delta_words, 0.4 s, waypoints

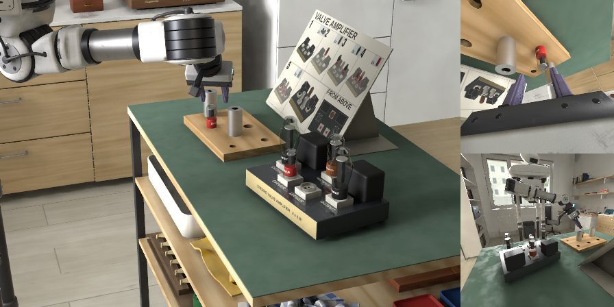R -43 656 1831, 9 83 55, -99 0 16, 48. Base. Camera 773, 0 41 91, 100 0 0

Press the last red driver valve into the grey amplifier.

R left 5 down 6 away 15 ccw 3 B500500500
